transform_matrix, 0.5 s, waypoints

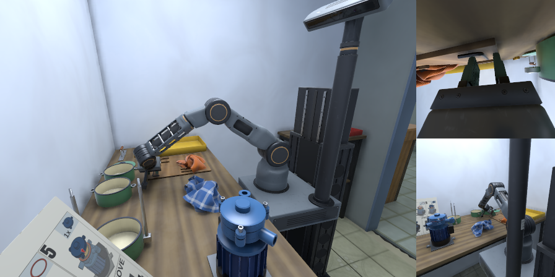R 593 -191 30, -6 -71 -70, 100 -9 0, 30. Base. Camera 510 679 445, -21 -93 -30, -97 23 -2
matrix: 0.060 0.996 -0.061 0.593 0.701 -0.086 -0.708 -0.191 -0.711 0.000 -0.703 0.030; gripper: 0.030
base: 0.000 0.000 0.000

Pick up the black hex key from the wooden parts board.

matrix: 0.059 0.996 -0.062 0.593 0.702 -0.086 -0.707 -0.191 -0.709 -0.001 -0.705 0.028; gripper: 0.000
